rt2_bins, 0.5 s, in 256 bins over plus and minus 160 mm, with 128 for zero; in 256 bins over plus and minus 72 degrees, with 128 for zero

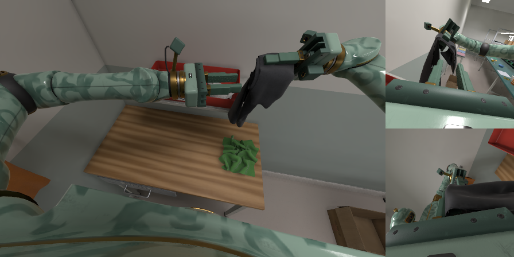R 448 -94 1366, -27 96 0, 39 11 -91, 5. L 405 -25 1328, 25 -97 0, -97 -25 1, 30. Base. Head 11 54. Camera 92 14 1554, 57 12 -81, 20 -98 0

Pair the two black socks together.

0 126 130 125 136 96 127 242 128 128 128 128 128 128 184 128 128 128 128 128
